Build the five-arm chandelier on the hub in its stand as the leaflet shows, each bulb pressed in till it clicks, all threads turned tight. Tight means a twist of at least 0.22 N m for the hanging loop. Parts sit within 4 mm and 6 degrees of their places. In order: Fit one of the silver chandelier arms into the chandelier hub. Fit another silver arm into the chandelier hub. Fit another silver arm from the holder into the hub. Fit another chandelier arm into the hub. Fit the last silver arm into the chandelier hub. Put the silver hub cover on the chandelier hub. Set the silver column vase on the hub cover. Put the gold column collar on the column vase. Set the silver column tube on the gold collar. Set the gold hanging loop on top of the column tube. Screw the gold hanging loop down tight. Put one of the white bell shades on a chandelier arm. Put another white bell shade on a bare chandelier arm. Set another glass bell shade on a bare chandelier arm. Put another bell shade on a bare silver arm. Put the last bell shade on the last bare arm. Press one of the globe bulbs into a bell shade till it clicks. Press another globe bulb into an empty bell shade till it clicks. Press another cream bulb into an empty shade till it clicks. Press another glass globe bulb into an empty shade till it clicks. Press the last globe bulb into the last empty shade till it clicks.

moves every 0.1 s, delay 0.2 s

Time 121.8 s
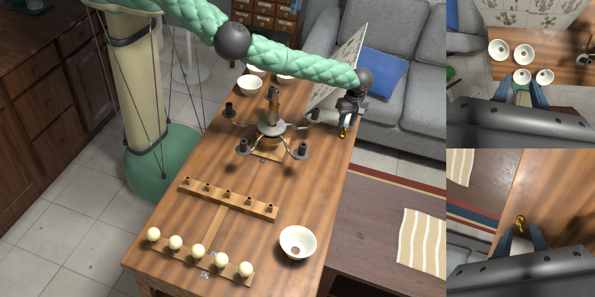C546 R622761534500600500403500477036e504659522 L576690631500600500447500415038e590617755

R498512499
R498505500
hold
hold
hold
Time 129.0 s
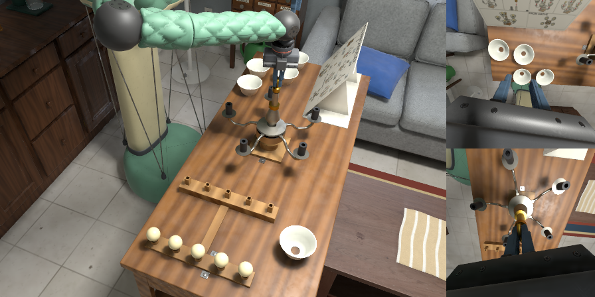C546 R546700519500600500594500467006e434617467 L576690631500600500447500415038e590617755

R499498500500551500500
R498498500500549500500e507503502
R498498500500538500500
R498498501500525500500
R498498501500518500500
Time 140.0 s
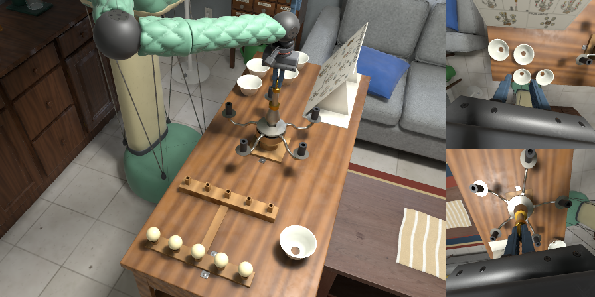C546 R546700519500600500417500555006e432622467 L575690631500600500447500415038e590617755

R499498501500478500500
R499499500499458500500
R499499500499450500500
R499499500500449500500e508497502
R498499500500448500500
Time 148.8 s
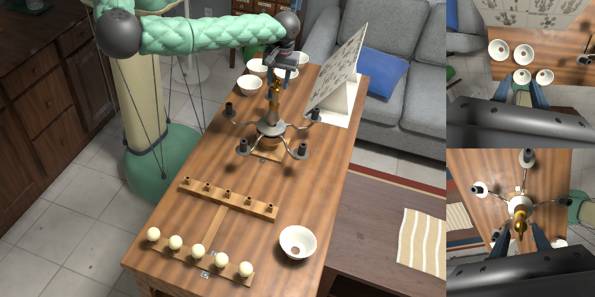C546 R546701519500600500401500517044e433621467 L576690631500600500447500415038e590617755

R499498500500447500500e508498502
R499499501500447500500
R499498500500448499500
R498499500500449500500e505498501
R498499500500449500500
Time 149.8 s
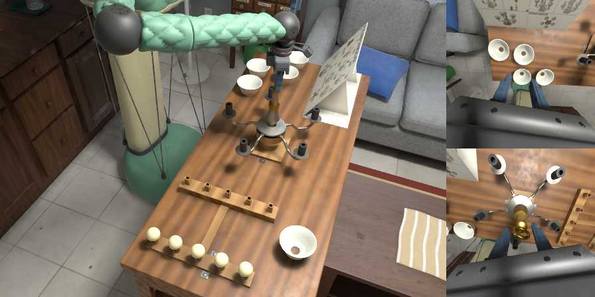C546 R546700519500600500518500402044e434618467 L576689631500600500447500415038e590617755

R499498500500452500460
R498499500500467500460
R498499501500485500460
R499499500500496500477
hold
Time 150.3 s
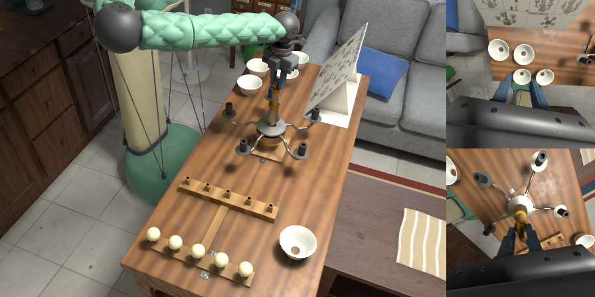C546 R546701519500600500577500436007e434617467 L576690631500600500447500415038e590617755

hold
R499499501500500500500
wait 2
R499499501500522500500e507502502
R499499501500544500500
R499499501500553500500
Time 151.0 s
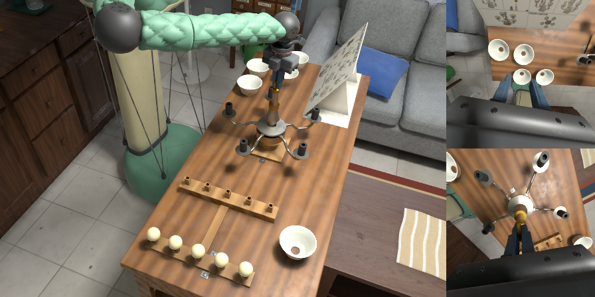C546 R546701519500600500569500427006e434617467 L575690631500600500447500415038e590617755

R499499501500553500500e505503501
R499499501500553500500
R499499501500551500500
R499499501500539500500
R499499501500525500500
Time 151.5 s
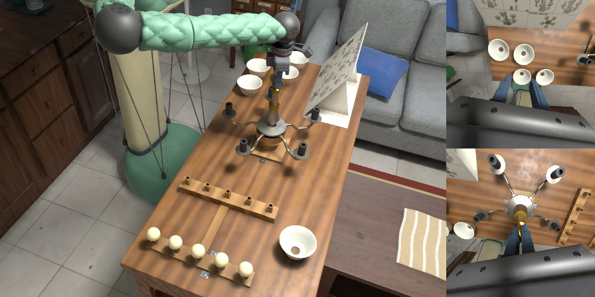C546 R546701519500600500479500402006e434619467 L575690631500600500447500415038e590618755

R499499501500519500500
R499499501500518500500e507502502
R499499501500517500500
R499499501500520500500
R499499501500532500500
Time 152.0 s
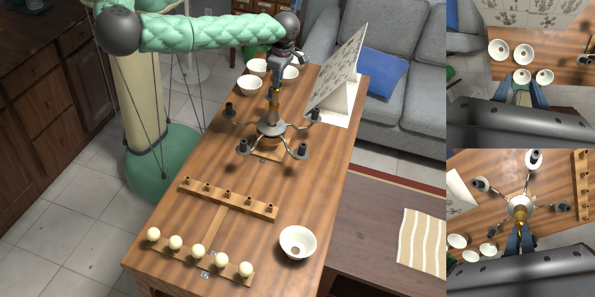C546 R546701519500600500443500418006e433619467 L575689631500600500447500415038e590617755

R499499501500545500500e504504501
R499499501500552500500
R499499501500553500500
R499499501500553500500e507505502
R499499501500554500500
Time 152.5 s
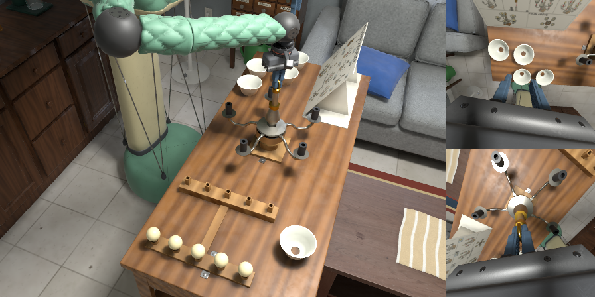C546 R546701519500600500402500482006e433621467 L575690631500600500447500415038e590617755

R499499501500553500500
R499499501500548500538
R499499501500530500500
R499499500500505500500
R499499500500478500500e508497502
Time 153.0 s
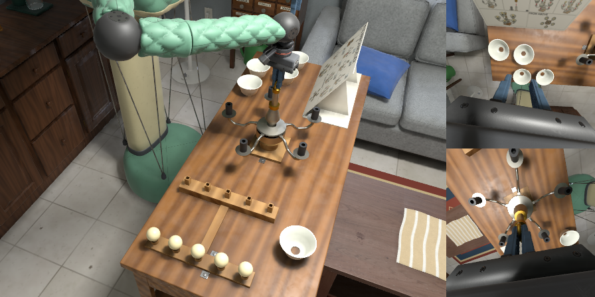C546 R546701519500600500421500562006e432623467 L575690631500600500447500415038e590617755

R499499500500459500500
R499498501500450500500
R498499501500448500500
R499498500500448500500e508498502
R498498500500449500500
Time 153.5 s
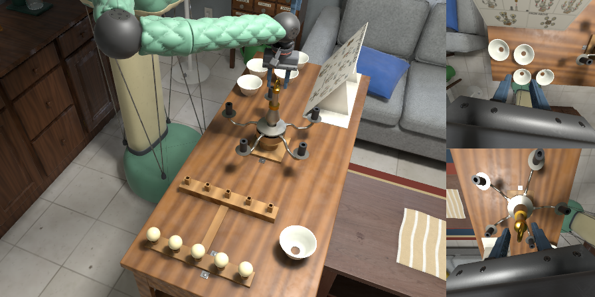C546 R546701519500600500400500497044e433621467 L576690631500600500447500415038e590617755

R499498500500449499500
R499499500500449499500e507499502
R499499500500448500500
R498498500500449500500
R498499500500448500500e507500502
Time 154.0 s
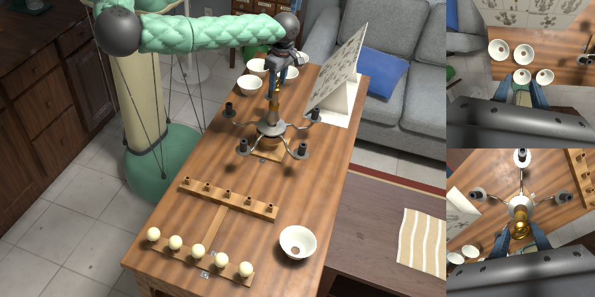C546 R547701519500600500445500417044e433619467 L575690631500600500447500415038e590617755

R498499500500448500500
R499499501500448500500
R499499501500449500500e508498502
R499498500500448500500
R499498500500451500460
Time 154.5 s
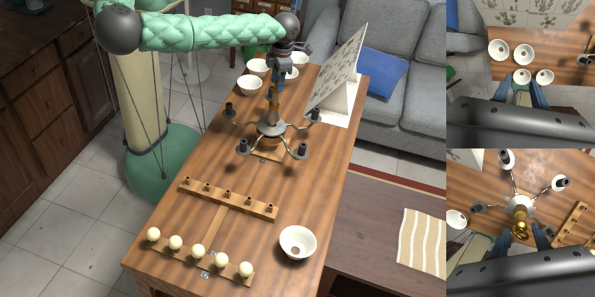C546 R546701519500600500536500407044e434618467 L576690631500600500447500415038e590617755

R498499500500468500460
R498498500500485499460
R499498500500496499500
R499499500500499500477
hold
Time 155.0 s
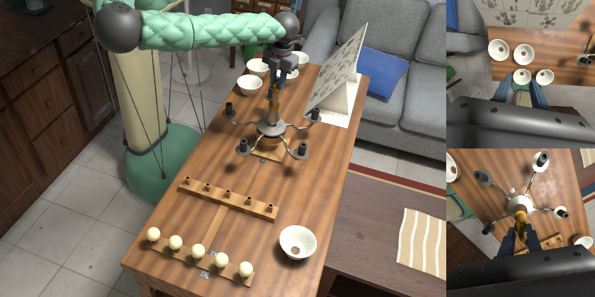C546 R546701519500600500577499436007e433617467 L576690631500600500447500415038e590617755

hold
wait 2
R499499501500522500500e508500502
R499499501500544500500
R499499501500552500500
R499499501500550500500
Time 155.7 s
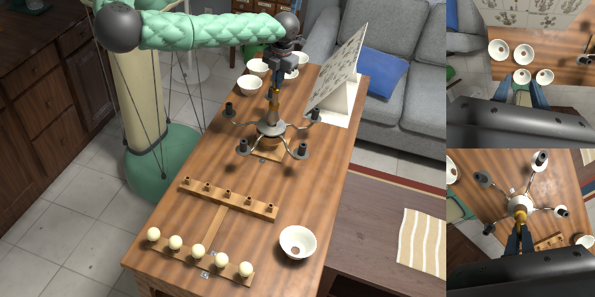C546 R546701519500600500553500415006e434617467 L575690631500600500447500415038e590618755

R499499501500539500500
R499499500500527500500e507502502
R499499500500519500500
R499499500500517500500
R499499500500517500500
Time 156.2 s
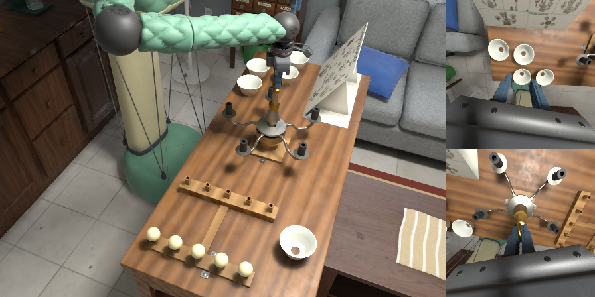C546 R546701519500600500495500400006e434618467 L575689631500600500447500415038e590617755

R499499500500520500500
R499499500500532500500
R499499500500545500500e507503502
R499499500500551500500
R499499500500553500500
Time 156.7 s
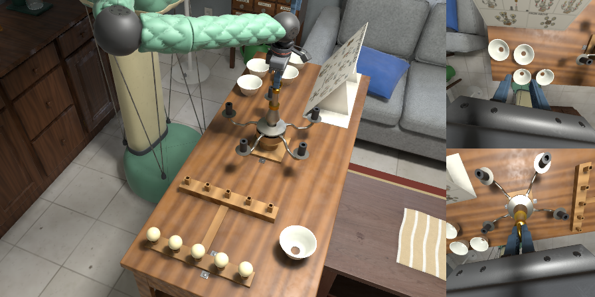C546 R546701519500600500451500413006e433619467 L576690631500600500447500415038e590617755

R499499500500553500500
R499499500500551500500e507503502
R499499500500540500500
R499499500500525500500
R499499500500519500500
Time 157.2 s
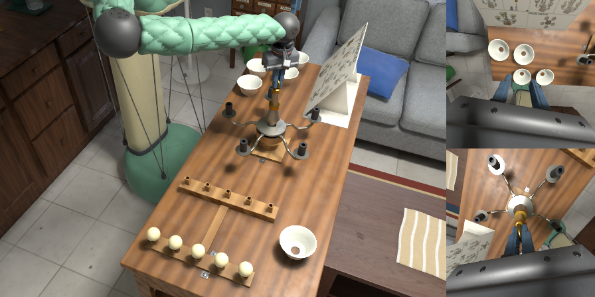C546 R546701519500600500401500489006e433620467 L575690631500600500447500415038e590618755

R499499500500518500500
R499499500500517500500
R499499500500519500500
R499499500500532500500
R499499500500542500538e506505502
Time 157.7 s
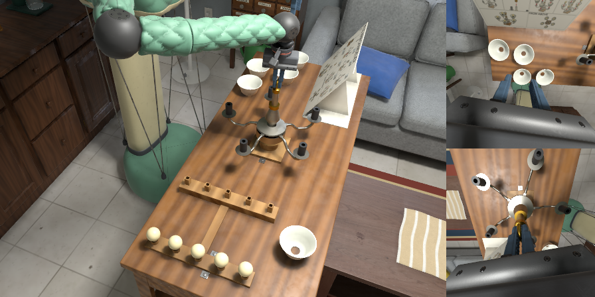C546 R546701519500600500404500528006e433622467 L576690631500600500447500415038e590618755

R499499500500529500500
R498499500500505500500
R498500501500477500500
R499498501500458500500e508499502
R499498501500450500500
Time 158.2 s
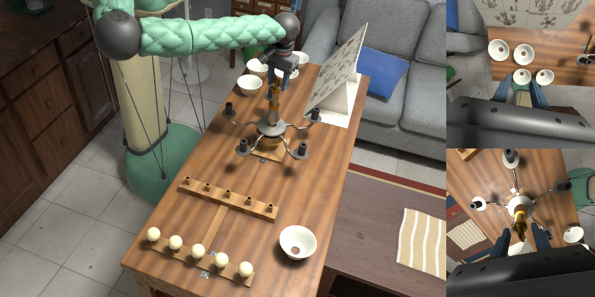C546 R546701519500600500418500557044e433622467 L576690631500600500447500415038e590617755

R499498500500448500500
R498499500500449500500e507499502
R498499500500448500500
R499499500500448499500e508496502
R499499500500448500500
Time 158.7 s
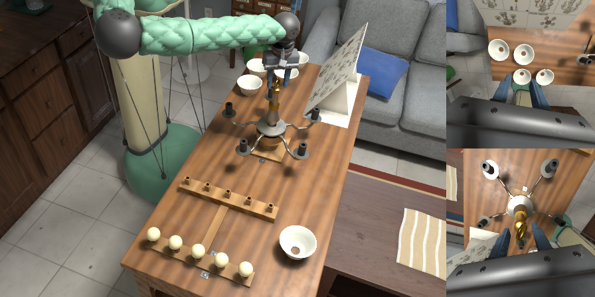C546 R546701519500600500408500460044e433620467 L576689631500600500447500415038e590617755

R499497500500449500500
R498498501500449500500
R498499500500448500500e507500502
R498499500500449500500
R499499500500449500500e508497502
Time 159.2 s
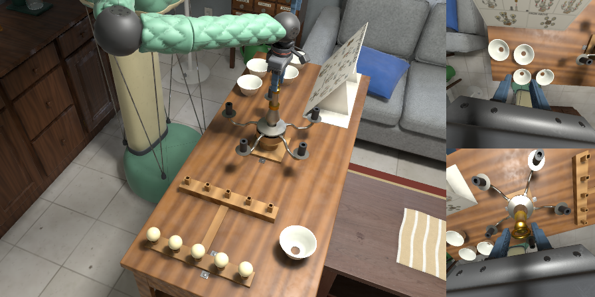C546 R546701519500600500471500404044e434619467 L576690631500600500447500415038e590617755

R499499501500449500500
R499498501500448500500
R498499500500451500460
R499498500500468500460
R499498500501486500460
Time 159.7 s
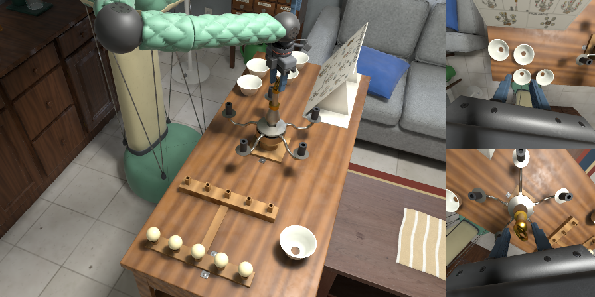C546 R546701519500600500562500421044e434617467 L576690631500600500447500415038e590617755

R499499500501496500468
hold
hold
R498499500500500500500
hold
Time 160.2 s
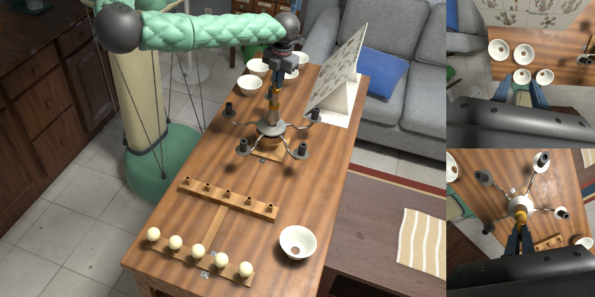C546 R546701519500600500576500436006e434618467 L576690631500600500447500415038e590617755

hold
R498499500500519500500e507501502
R498499500500539500500
R498499500500547500500
R498499500500548500500e507504502
R498499500500548500500
R498499500500548500500
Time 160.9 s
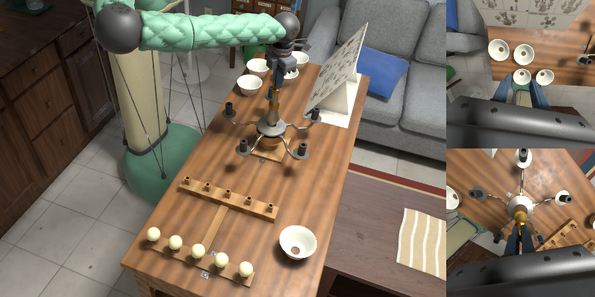C546 R546701519500600500533500406006e434618467 L576690631500600500447500415038e590617755

R498499500500548500500e506506502
R498499501500548500500
R498499501500546500500e507504502
R498499501500547500500
R498499501500548500500
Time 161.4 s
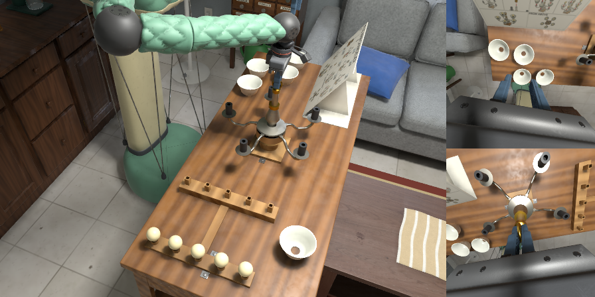C546 R546701519500600500441500419006e433619467 L576690631500600500447500415038e590617755

R498499501500547500500e506506502
R498499501500540500500
R498499501500533500500
R499499501500527500500e508502502
R499499501500521500500
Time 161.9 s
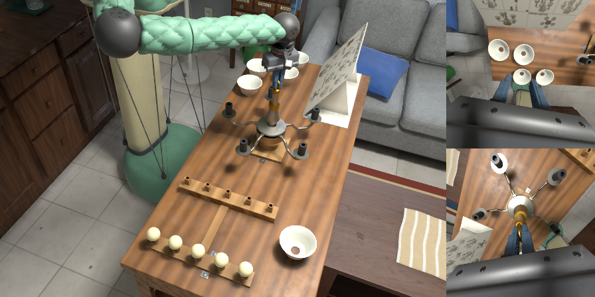C546 R546701519500600500402500479006e433621467 L576690631500600500447500415038e590617755

R499499501500516500500
R499499501500513500500
R499499501500510500500
R499499501500508500500
hold
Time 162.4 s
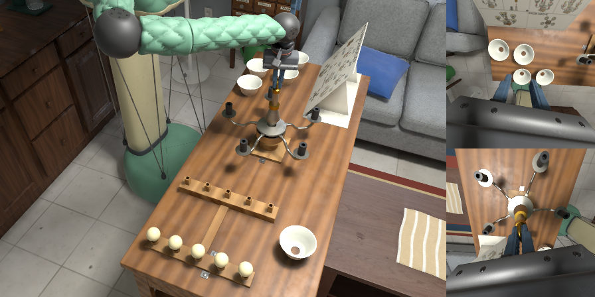C546 R546701519500600500401500512006e433621467 L575690631500600500447500415038e590617755

R499499501500502500500
hold
hold
R499499501500504500500
R499499501500508500500
R499499501500509500500
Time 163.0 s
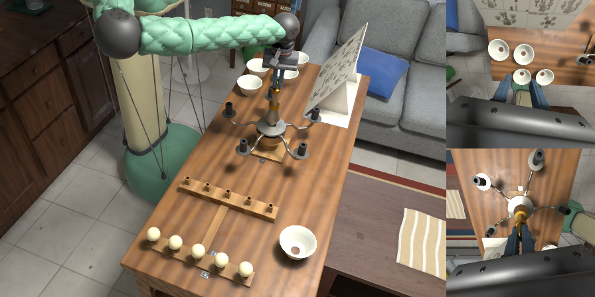C546 R546701519500600500402500517006e433621467 L575690631500600500447500415038e590617755

R499499501500508500500
R499499501500505500500
hold
hold
R499499501500502500524
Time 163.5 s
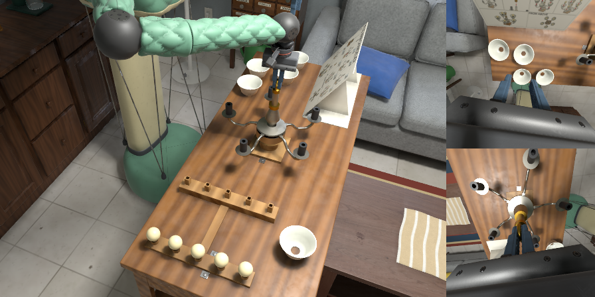C546 R546701519500600500404500528006e433622467 L575690631500600500447500415038e590617755

hold
R499499501500501500500
hold
R499496500
R498490500
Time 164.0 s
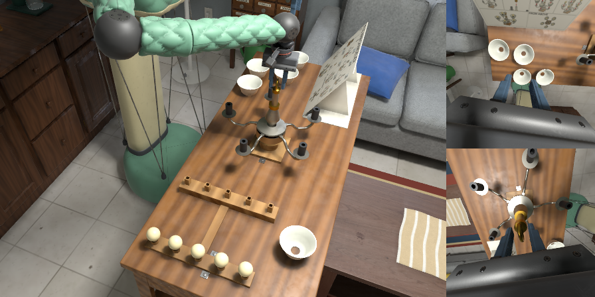C546 R546701519500600500404500529030e433622467 L576690631500600500447500415038e590617755

R498483500
R498476500
R499478499500497501500
R499485496501491503500
R499495489501486504500e508497502
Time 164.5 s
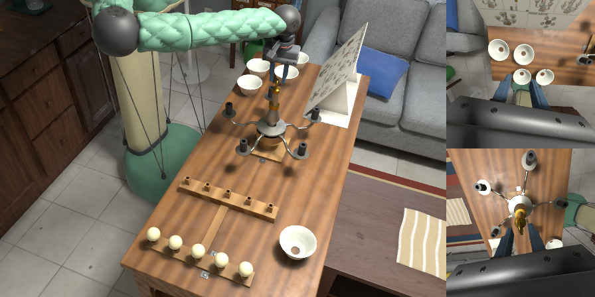C546 R546693519500600500404500527030e432618467 L575690631500600500447500415038e590617755

R500499480501484505500e508498502
R502503470500483505500e508500502
R502507462500482505500e508502502
R503510456499482504500
R504516452499482504500
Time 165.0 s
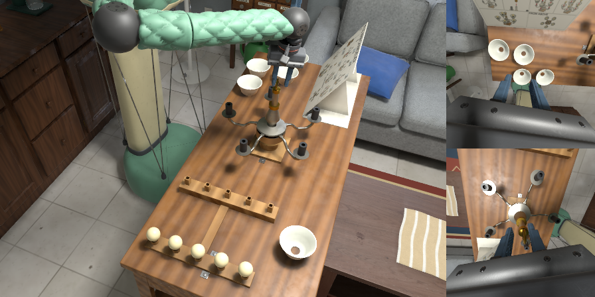C546 R547694506491600500400491498030e433617467 L576690631500600500447500415038e590617755

R505522452499482505500
R506525453498483505500
R506528454498483504500
R506530455498484504500
R507530457497484503500
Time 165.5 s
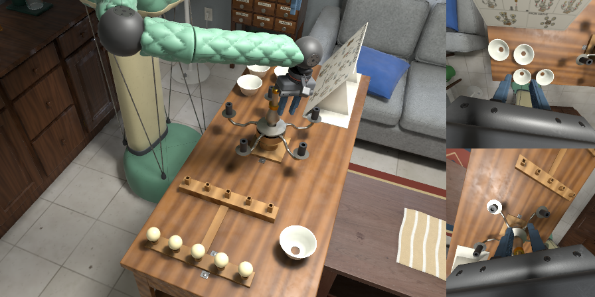C546 R550706481483598494408482466030e437621468 L576690631500600500447500415038e590617755

R508530456497484503500
R507531455497484503500e528514510
R508531456497484503500
R508532455497483503500
R509532457496484502500
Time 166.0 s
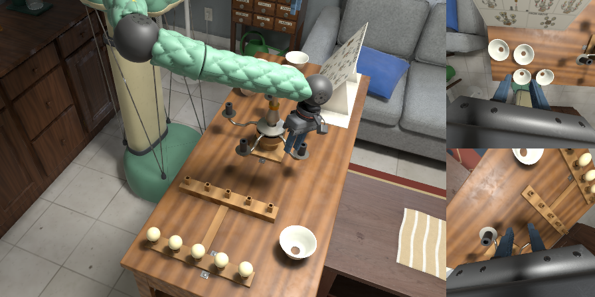C546 R554723456479597485423474442030e445627471 L575690631500600500447500415038e590617755

R508533456496484502500
R509532458496483502500
R508533459496483502500
R508532460496484501500
R507530464496485501500
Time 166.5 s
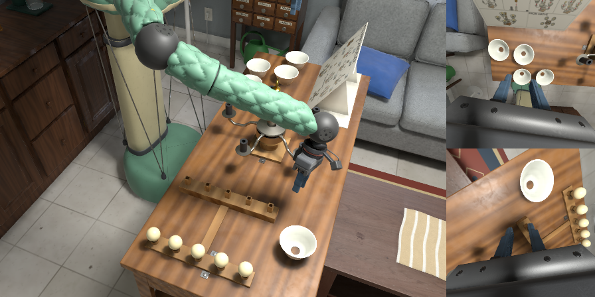C546 R559741433480594474445467423030e456636476 L576690631500600500447500415038e590617755

R506525472496487500500
R504520479497489500500
R502514488498492500500
R501508494498496500500
hold
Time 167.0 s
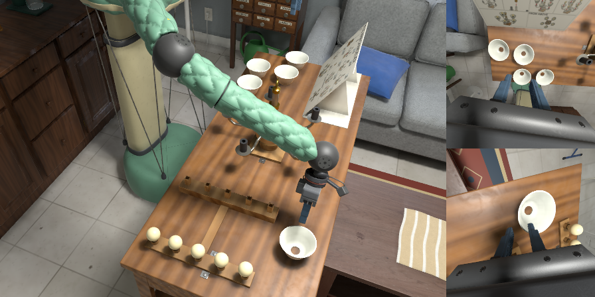C546 R562754419485593466464463415030e464646482 L576690631500600500447500415038e590617756

hold
R498498501
hold
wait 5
R498504499500499500500
R498510498
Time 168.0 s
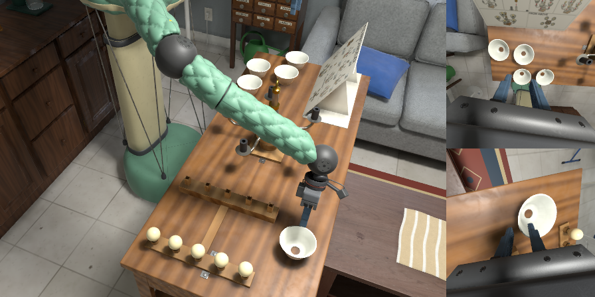C546 R563755418485592464465462415030e465647483 L576690631500600500447500415038e590617756

R497514497
R497514495
R496511495
R496507498
R497502499
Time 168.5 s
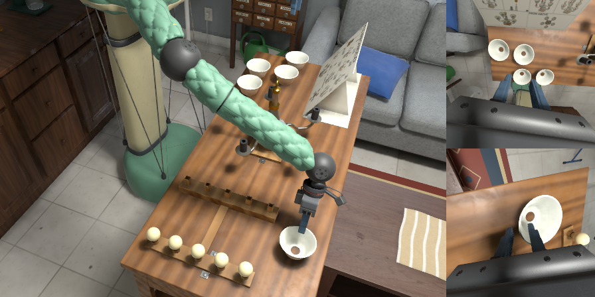C546 R562763416485592465466462414030e468652486 L576690631500600500447500415038e590617755

hold
hold
R499498501500500500469
R499498501
hold
R498497501
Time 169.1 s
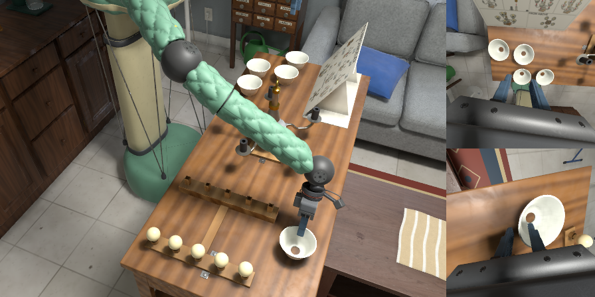C546 R562764416485592465466462414018e468653487 L575690631500600500447500415038e590617756

hold
hold
R498492501
R499486502
R500479508
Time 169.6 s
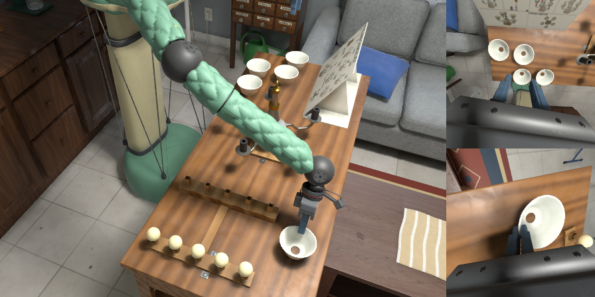C546 R562764416486592465466462414004e467653486 L576690631500600500447500415038e590617756

R501476518500499500500
R502471527
R504467534
R504465539e502482496
R505464542501500501500e504482498
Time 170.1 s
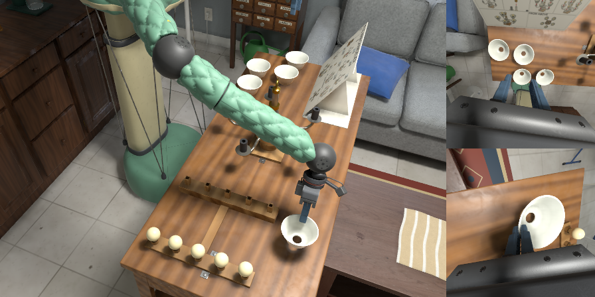C546 R563752424486592464466462414004e461642480 L575690631500600500447500415038e590617756

R506463543e505481500
R506464544
R505465544500499500500
R504467544
R504467544
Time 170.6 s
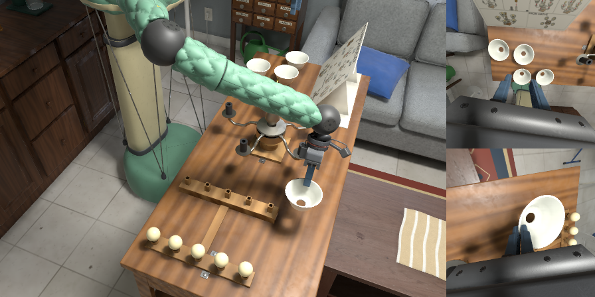C546 R566734446486592465467462414004e457629476 L576690631500600500447500415038e590617755

R504469545501500501500
R504470548
R504475549501499501500
R505481550e521493510
R505489549501499501500
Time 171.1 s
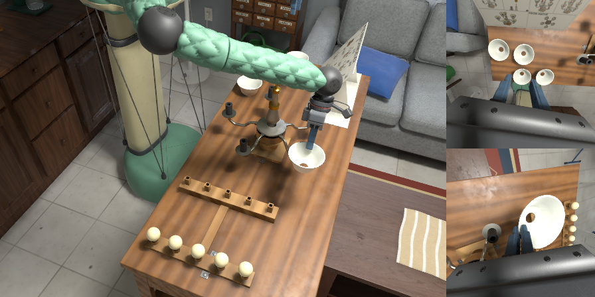C546 R569717473486593465468462413004e458621476 L576690631500600500447500415038e590617755

R504501540501498501500
R503511531
R502514518500499500500
R500512508500499500500
R498506502
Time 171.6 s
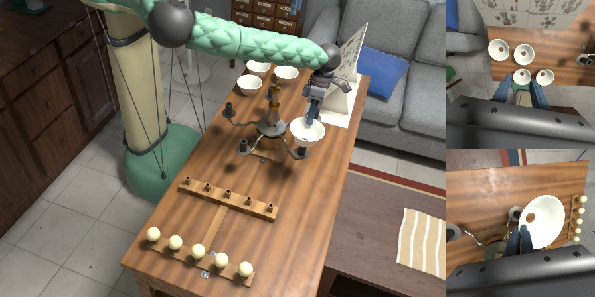C546 R573719492486593466471463412004e465622479 L576690631500600500447500415038e590617755

R498501500
hold
hold
hold
hold
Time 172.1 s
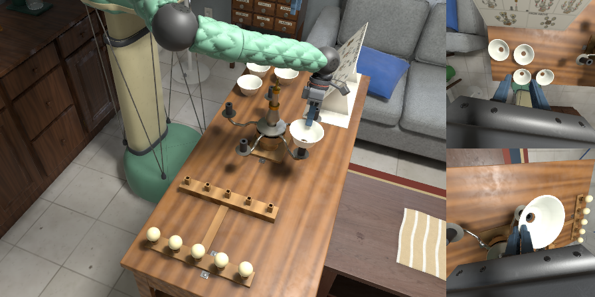C546 R573721493486593466471463412004e466623479 L576690631500600500447500415038e590617755

hold
hold
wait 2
R498500500
R499502499
R499504499
